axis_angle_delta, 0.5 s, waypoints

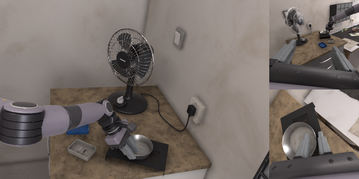R 357 -682 65, 27 -55 -79, -96 -15 -22, 24. L 332 25 270, 28 -96 -7, -92 -25 -31, 94. Camera -234 -912 692, 79 35 -50, 47 -87 13

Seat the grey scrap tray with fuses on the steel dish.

right position: -0.8 1.9 3.5; rotation: -0.16 0.99 0.00 0.3
